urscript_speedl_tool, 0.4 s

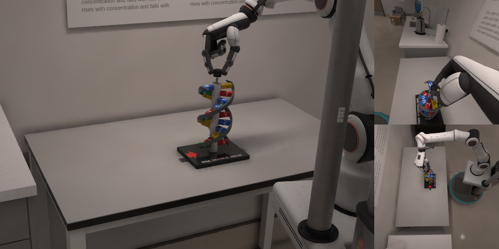R 110 492 1649, -7 91 -41, -99 -2 13, 9, tips 22 43 176, 23 84 178, 9 64 89, -14 61 79, -31 59 73. Camera 794, 1 38 92, 100 -3 0

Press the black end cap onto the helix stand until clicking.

speedl(in_tool([-0.009, -0.002, 0.022, 0.00, 0.00, 0.00]), a=5)
rq_move(255)
set_thumb([0.000, 0.000, 0.000])
set_index([0.000, 0.000, 0.000])
set_middle([0.000, 0.000, 0.000])
set_ring([0.000, 0.000, 0.000])
set_little([0.000, 0.000, 0.000])
